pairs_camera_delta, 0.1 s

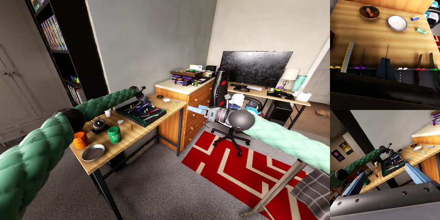R 166 -13 589, -73 -27 63, 67 -7 74, 110. L -151 -74 1074, 52 39 76, 67 36 -65, 2. Camera 1338, 0 -87 -48

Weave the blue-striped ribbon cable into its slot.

R: position x=+0 y=+0 z=+0 | L: position x=+0 y=+0 z=+0 rotation rx=+0.0 ry=-0.1 rz=+0.0 grip=+4
